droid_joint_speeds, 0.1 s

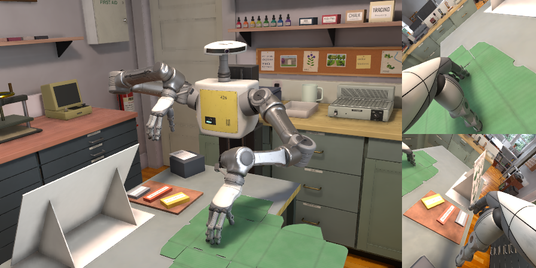R joints 99 43 -63 104 -109 96 -100, 562 2 223, 0 0 -100, 100 0 0, 104, tips 9 -10 133, 25 112 135, 7 113 135, -11 113 131. L joints 50 53 -38 85 49 -66 33, 789 385 16, 3 1 -100, -100 1 -3, 104, tips 9 9 133, 25 -112 135, 6 -116 135, -11 -113 131. Torso joints 599. Base. Camera 1626 887 637, -80 -53 -30, -54 84 -5

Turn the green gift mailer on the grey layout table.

[0.00, 0.00, 0.00, 0.00, 0.00, 0.00, 0.00, 0.00, 0.000, 0.000, 0.000, 0.000, 0.000, 0.000, 0.000, 0.000, 0.000, 0.000, 0.000, 0.000, -0.32, 0.30, 0.15, 0.60, 0.17, 0.00, -0.09, 0.00, 0.000, 0.000, 0.000, 0.000, 0.000, 0.000, 0.000, 0.000, 0.000, 0.000, 0.000, 0.000, 0.000, 0.000, 0.000, 0.00]
